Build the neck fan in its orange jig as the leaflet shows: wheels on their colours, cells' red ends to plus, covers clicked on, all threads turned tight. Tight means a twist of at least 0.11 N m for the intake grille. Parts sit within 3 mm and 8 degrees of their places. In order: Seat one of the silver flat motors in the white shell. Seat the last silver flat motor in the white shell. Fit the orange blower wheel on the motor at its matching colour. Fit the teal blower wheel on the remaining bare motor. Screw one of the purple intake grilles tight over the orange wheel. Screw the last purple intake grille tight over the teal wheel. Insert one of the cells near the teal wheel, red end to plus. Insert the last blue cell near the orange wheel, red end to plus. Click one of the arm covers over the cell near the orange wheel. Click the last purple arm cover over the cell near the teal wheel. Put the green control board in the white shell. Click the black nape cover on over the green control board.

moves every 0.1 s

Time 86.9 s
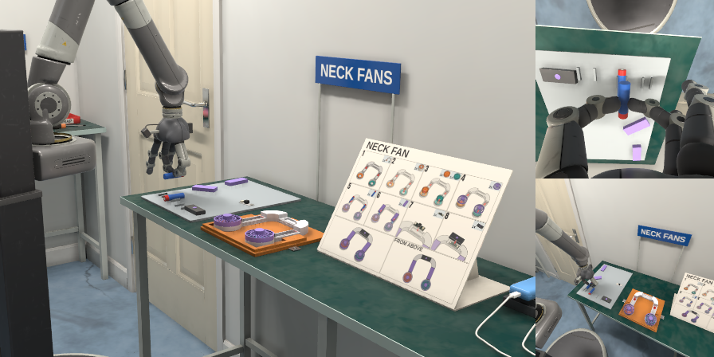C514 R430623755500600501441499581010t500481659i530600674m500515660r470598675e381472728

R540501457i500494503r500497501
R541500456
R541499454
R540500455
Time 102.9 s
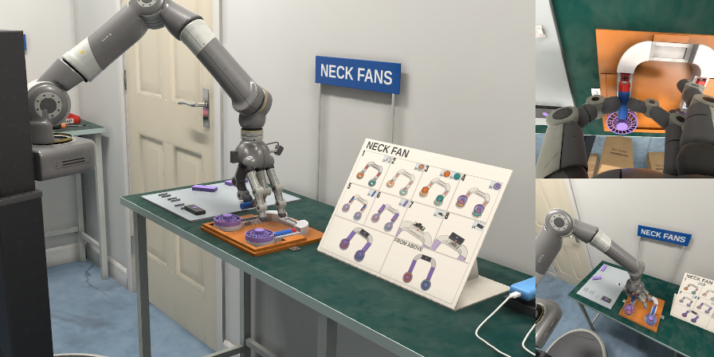C514 R489629698500600500558500418010t500481658i530594676m500514660r470595676e420500737

R500515500
R500515500
R500513500
R500510500500501499500
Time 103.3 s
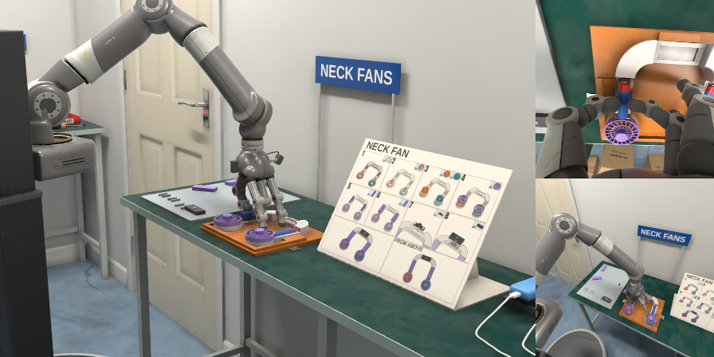C514 R489636698500600500558500418010t500481658i530594676m500514660r470595676e423504737

R500507500
R500505500500500500500
R500503500
R500502500
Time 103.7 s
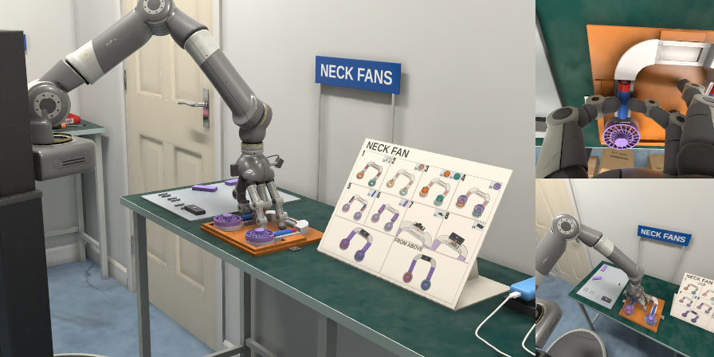C514 R489638698500600500557500418010t500481658i530594676m500514660r470595676e424505737

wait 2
Rt500506497m500492496
Rt500501500m500499500
Rt500498500m500501500
Rt500497500m500503500
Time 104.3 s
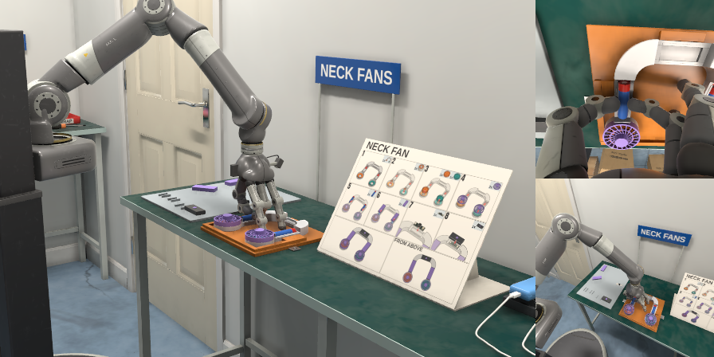C514 R489638698500600500557499418011t500480658i530594676m500514661r470595676e424505737

hold
Ri500502499m500503500r500502499
R499500500t500501500i500505498r500504498
R500497500t500501500i500505498r500505498
R500494500
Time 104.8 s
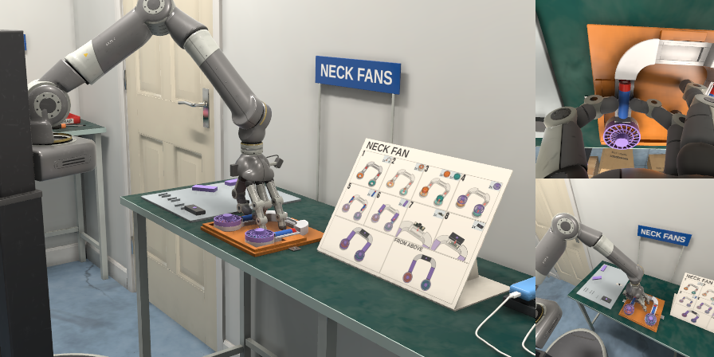C514 R489637698500600500557500418015t500479658i530598674m500518661r470598675e424504737

R500493500i500510495r500511494
R500494500t500506499i500526483m500494499r500525483
hold
R500498500
